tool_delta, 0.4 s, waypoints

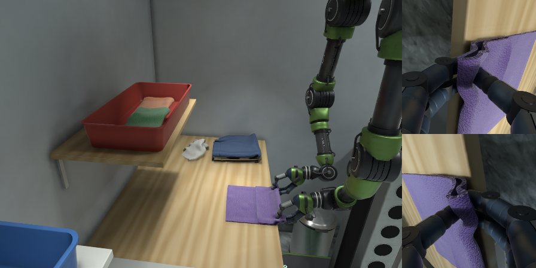R 354 783 1043, -68 72 10, 70 69 -21, 0, tips 0 -12 146, 12 3 147, -12 5 147. L 325 782 855, -69 72 10, -72 -69 8, 0, tips 0 8 147, 12 -6 147, -12 -7 147. Base. Camera 806, 0 43 90, 100 0 0

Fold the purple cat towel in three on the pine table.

R497475489483502500500t500535478i500474484m500472484 L501526489517501500500t500464475i500527484m500528483 B500500500
